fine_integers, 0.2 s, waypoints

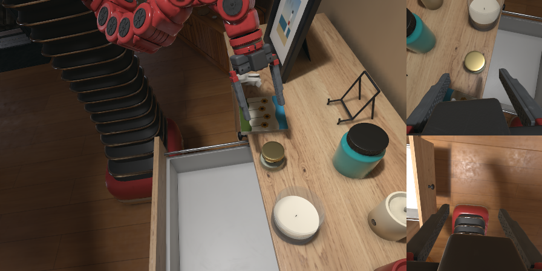R 682 8 1127, 0 0 -100, 0 -100 0, 80. L 479 613 978, 47 16 -87, 31 -95 0, 80. Camera 871 506 1435, -59 -8 -80, 8 98 -16
68246,792,112666,31391,8,-44,8000,47892,61304,97802,-29200,-4693,-7785,8000

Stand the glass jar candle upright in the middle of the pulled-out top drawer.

68236,759,112110,31403,4,-23,8000,47887,61322,97231,-29206,-4687,-7785,8000
